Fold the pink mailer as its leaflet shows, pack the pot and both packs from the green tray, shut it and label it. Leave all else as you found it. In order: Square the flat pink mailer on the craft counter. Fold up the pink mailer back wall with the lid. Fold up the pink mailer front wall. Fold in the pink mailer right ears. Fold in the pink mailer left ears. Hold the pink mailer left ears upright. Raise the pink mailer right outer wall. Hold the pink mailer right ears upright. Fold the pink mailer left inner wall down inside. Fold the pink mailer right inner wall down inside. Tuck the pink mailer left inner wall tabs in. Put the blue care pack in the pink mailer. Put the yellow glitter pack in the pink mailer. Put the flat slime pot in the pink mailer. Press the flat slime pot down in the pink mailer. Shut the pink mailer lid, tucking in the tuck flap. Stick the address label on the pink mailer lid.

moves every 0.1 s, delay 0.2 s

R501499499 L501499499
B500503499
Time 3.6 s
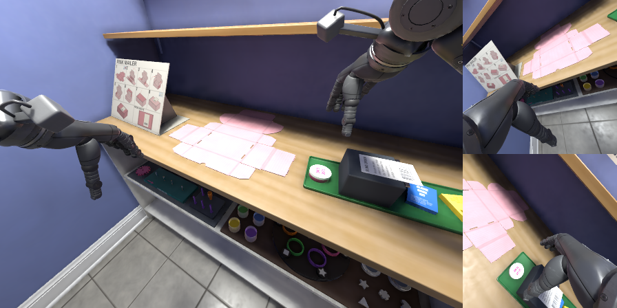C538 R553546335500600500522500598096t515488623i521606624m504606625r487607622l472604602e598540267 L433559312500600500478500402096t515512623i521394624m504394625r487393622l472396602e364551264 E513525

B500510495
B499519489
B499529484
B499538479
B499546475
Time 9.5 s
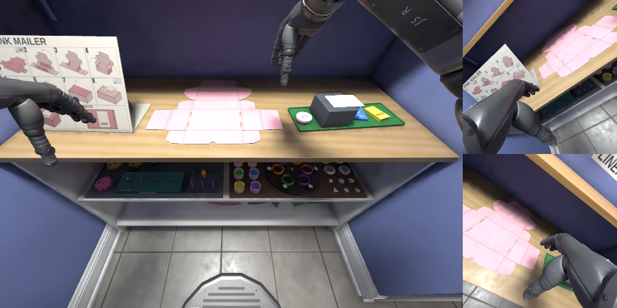C549 R522546355485599496502504600096t515488623i521606624m504606625r487607622l472604602e589532292 L417558309501600500499500400096t515512623i521394624m504394625r487393622l472396602e362556252 E500540

R473496487490505527500e509505496
R471493485487506530500e510505495
R471489484484507533500e510508496
R472481484480509536500e510505495
R474478483475510539500e511508495
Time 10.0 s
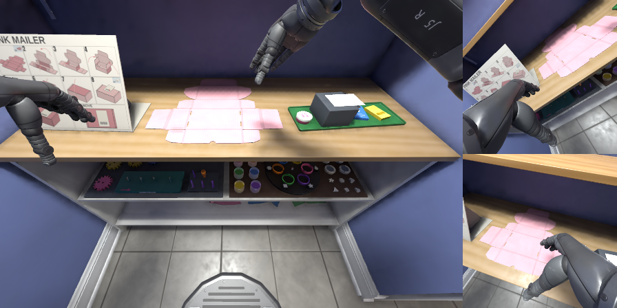C549 R506544349442579483503523597096t515488623i521606624m504606625r487607622l472604602e593534290 L417557308501600500499500400096t515512623i521394624m504394625r487393622l472396602e362556252 E500540

R478472485471512540500e512508494
R484467488467513541500e512509494
R490461493462513542500e512508493
R498458498457513544500e513508492
R508459505453513544500e513510492
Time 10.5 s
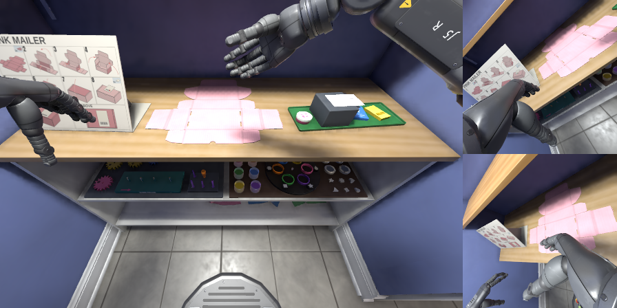C549 R493527342403511478490566574096t515488623i521606624m504606625r487607622l472604602e599538287 L417557308501600500499500400096t515512623i521394624m504394625r487393622l472396602e362556252 E500540

R517463514450513544500e514511491
R524467521447512545500e512507491
R529475527444511546500e511508492
R531483530445510545500e508507494
R529493532445508545500e505508497
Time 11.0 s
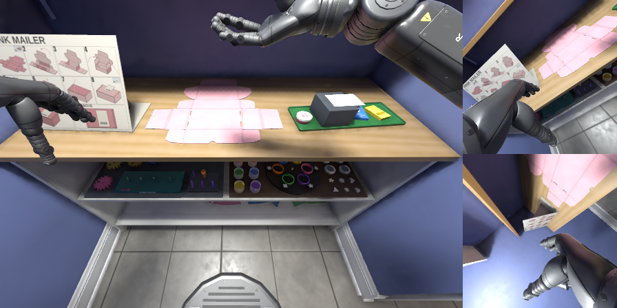C549 R500506350427437528438577512096t515488623i521606624m504606625r487607622l472604602e605541282 L417557309501600500499500400096t515512623i521394624m504394625r487393622l472396602e362556252 E500540

R524501531447508543500
R517512530448507542500
R510522526449507539500
R506534521449508536500e493503507
R503543514449509533500e491502508
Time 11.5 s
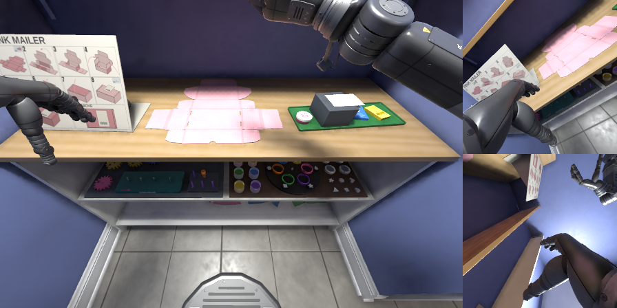C549 R514507369482462591402503482096t515488623i521606624m504606625r487607622l472604602e605543283 L416557308501600500499500400096t515512623i521394624m504394625r487393622l472396602e362556252 E500540

R500551507449510530500e492501507
R498554498450511527500e491498507
R495558489451512523500e493500506
R494558480453513519500e491500507
R495556473455514516500e492500506
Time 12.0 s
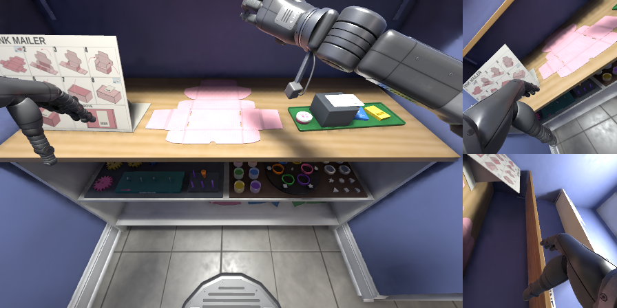C549 R515536374498546589417450524096t515488623i521606624m504606625r487607622l472604602e601543286 L417557309501600500499500400096t515512623i521394624m504394625r487393622l472396602e362556252 E500540

R498553467456515512500
R504546466460516508500
R509537468465516504500
R514529472471515502500
R517523476476515500500e499503501
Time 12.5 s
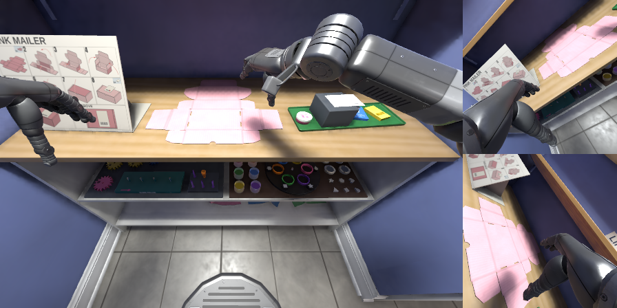C549 R514565357498595533442472577096t515488623i521606624m504606625r487607622l472604602e598544289 L417557309501600500499500400096t515512623i521394624m504394625r487393622l472396602e362556252 E500540

R519518480479514498500e500506501
R519513483483512497500e498505502
R519510486486511496500e500505501
R517507488489510497500e499504501
R514505490491508497500
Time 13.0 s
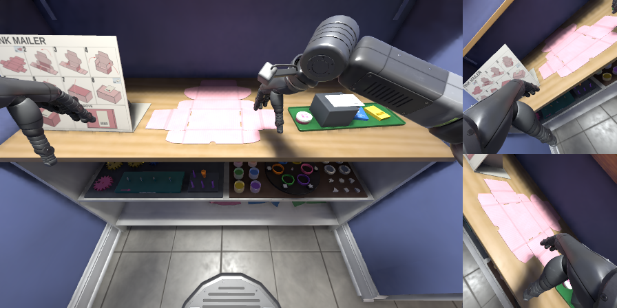C549 R523576345503600494463507593096t515488623i521606624m504606625r487607622l472604602e598546289 L416557309501600500499500400096t515512623i521394624m504394625r487393622l472396602e362556252 E500540

R511503492493506498500
R508502494495504498500
R505501496
hold
R501499499500500500500
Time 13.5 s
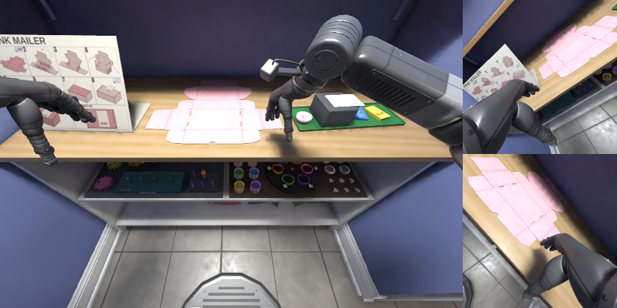C549 R528578341505598480475520595096t515488623i521606624m504606625r487607622l472604602e599547289 L417557309501600500499500400096t515512623i521394624m504394625r487393622l472396602e362556252 E500540

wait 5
R501498498
hold
hold
hold
L501499500
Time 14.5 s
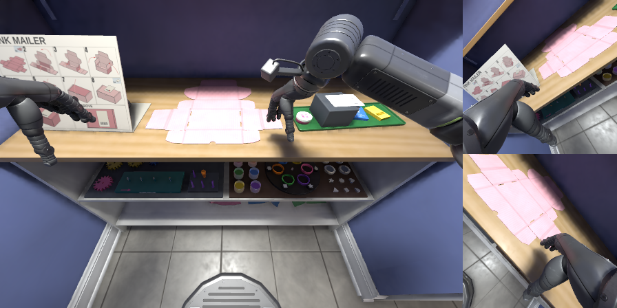C549 R529578340505598480475521595096t515488623i521606624m504606625r487607622l472604602e599546289 L417557309501600500499500400096t515512623i521394624m504394625r487393622l472396602e362556252 E500540

L502499504499501500500
L505501513498503499500e504501511
L508504524496505497500e507499516
L511508535494507496500e510500522
L513511543494509496500e514500528
L515516548494509498500e516499530
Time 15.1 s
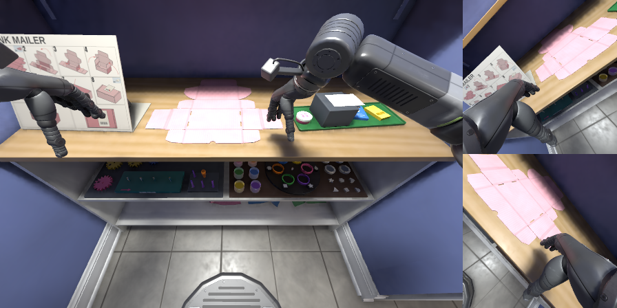C549 R529578340505598480475521595096t515488623i521606624m504606625r487607622l472604602e599546289 L419560318504600494493494400096t515512623i521394624m504394625r487393622l472396602e365556259 E500540

L516521552494509499500e519497532
L515524552495508501500e522494533
L512525548496507503500e521494529
L509524542497506504500e521493526
L506521536498504505500e519493521
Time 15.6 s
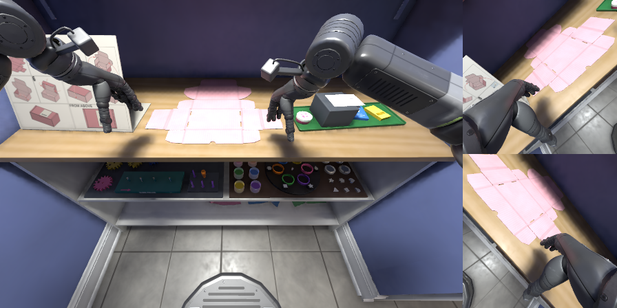C549 R529578340505598480475521595096t515488623i521606624m504606625r487607622l472604602e599546288 L426570343502598482478483404096t515512623i521394624m504394625r487393622l472396602e374554274 E500540

L504516527500503505500e515494516
L502510517501502504500e509496509
L501505508
hold
hold
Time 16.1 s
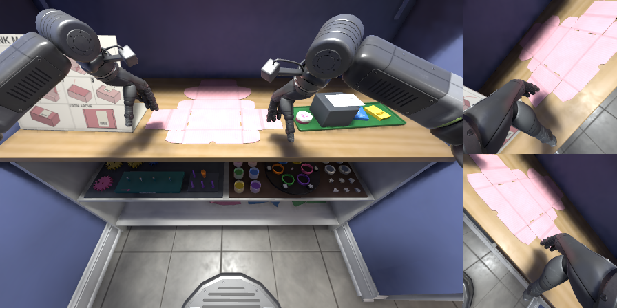C549 R529578340505598480475521595096t515488623i521606624m504606625r487607622l472604602e599546288 L428578356495598480474479406096t515512623i521394624m504394625r487393622l472396602e381552281 E500540

hold
L500499499
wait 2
L500498498
hold
L501497498
hold
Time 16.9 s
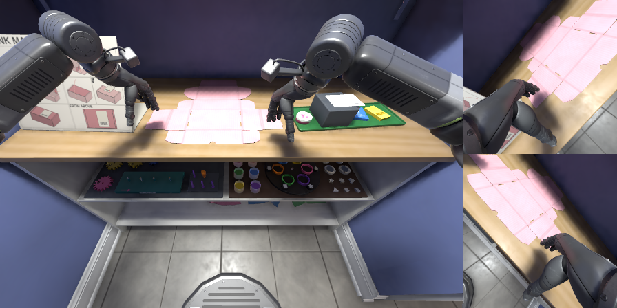C549 R529578340505598480475521595096t515488623i521606624m504606625r487607622l472604602e599546288 L428579356495598480474479406096t515512623i521394624m504394625r487393622l472396602e381552281 E500540

hold
hold
L500499499
Lt517491502i501493497m500497500
Lt548461497i502480490m500484497r499493498l499498499
Lt559431479i504471482m500471491r498479491l496494496
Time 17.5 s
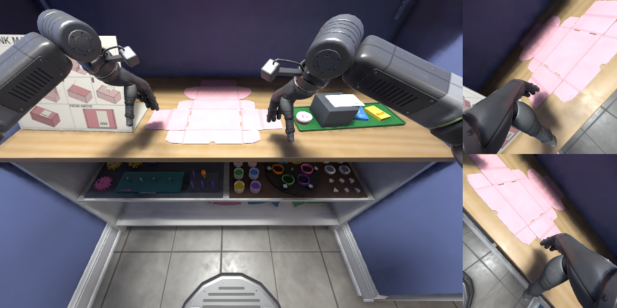C549 R529578340505598480475521595096t515488623i521606624m504606625r487607622l472604602e599546288 L428578355495598480474480406096t519511624i521393624m504393625r487393622l472396602e381552281 E500540

Lt538412459i505469476m500462482r496474486l492488490
Lt499421455m500470481r496473481l491486487
Lt482450470l492487486
Lt482477486r499490491l495491490
Lt489491495i500497496m501498497r499495495
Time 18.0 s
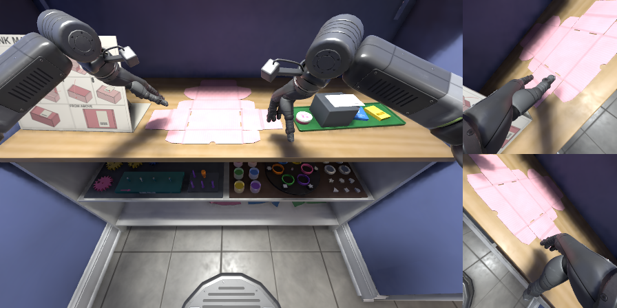C549 R529578340505598480475521595096t515488623i521606624m504606625r487607622l472604602e599546288 L428578355495598480474479406036t567405579i526359601m504349605r483360602l463383592e381552281 E500540

Lt493496499
Rt517509502i501507497m500503500r500501500
Rt548539497i502520490m500516497r499508497l499502499 Lm500499499
Rt559569479i504529482m500529491r498521491l496506496
Rt538588459i505531476m500537482r497526486l492512490
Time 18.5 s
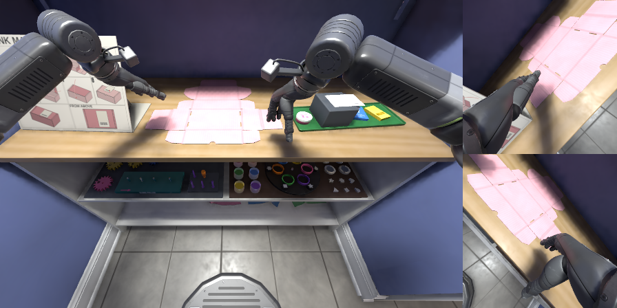C549 R529578340505598480475521595096t535499625i522612622m504612625r487609621l472605602e599546288 L428578355495598480474479406028t556396575i526359600m505347602r482355598l461379588e381552281 E500540

Rt499579455m500530481r496526482l491514487 Lt501500500
Rt482550469m501515488r497516486l492513486
Rt482524485m501507493r498510491l495509490
Rt490509495i500503496r499505495
R501500503t493504499 L501500501t498499500
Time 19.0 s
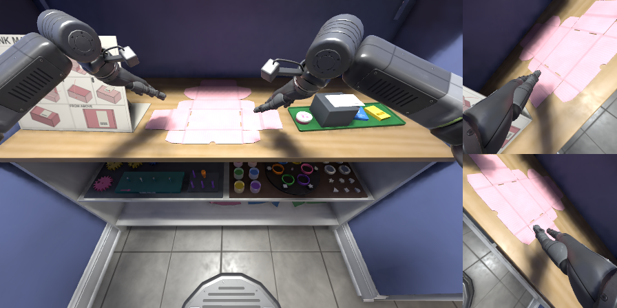C549 R529578340505598480475521595031t562600575i527641600m505651604r483643600l461620590e599546288 L428578355495598480474479406029t557397575i526359600m505346602r482355597l461379588e381552281 E500540

R501505522 L501505515
R500510543 L501512530
R500514556t501500500 L500516540t501500500
R501515559t501500500 L500517541
R501515559 L501517537
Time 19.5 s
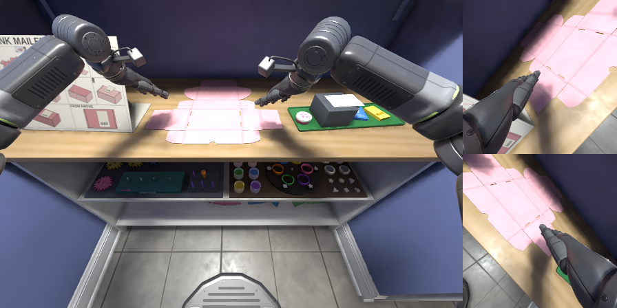C549 R528582355505598479475521594028t556604574i526641600m505654602r482645598l461621588e592548293 L428583366495598480474479406028t555396575i526359600m505346602r482355597l461379588e387553287 E500540

R501517556 L501518532t499500500
R500522541t499500500 L500520520t498499500
R501525523 L500520509t499500500
R501516509 L500513502
R501505501 Lt501500500
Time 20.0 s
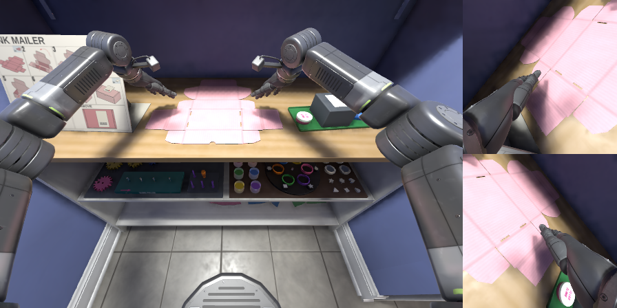C549 R529593378505598479475522594028t556604574i526641600m505654602r482645598l461621588e575553300 L428593379495598480474479406028t556396575i526359600m505346602r482355597l461379588e398556294 E500540

Lt500500499l499498497
Lt500499500
hold
R499505498 L502505498l500498497
R498515496 L504514496e498505499
